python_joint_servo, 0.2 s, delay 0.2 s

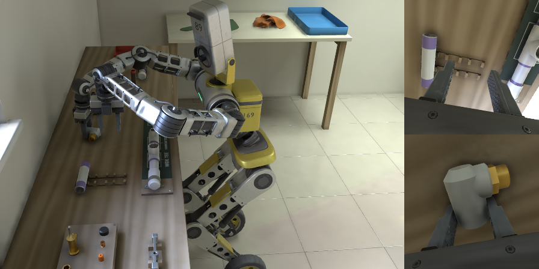R joints 110 5 -128 52 -51 76 53, 577 -86 21, 0 0 -100, 31 95 0, 40. L joints 114 33 -90 82 109 -106 -44, 473 165 177, 0 0 -100, -99 10 0, 48. Torso joints 221. Base. Camera 427 1507 953, -18 -83 -52, -98 20 2
right.servo_j([1.913, 0.095, -2.236, 0.903, -0.897, 1.335, 0.920])
right.gripper.move(0.040)
left.servo_j([1.998, 0.579, -1.577, 1.430, 1.902, -1.844, -0.776])
left.gripper.move(0.048)
torso.move(0.221)
base.move(0.000, 0.000, 0.000)

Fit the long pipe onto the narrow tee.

right.servo_j([1.914, 0.095, -2.236, 0.901, -0.896, 1.337, 0.919])
right.gripper.move(0.001)
left.servo_j([1.923, 0.541, -1.611, 1.090, 1.770, -1.834, -1.103])
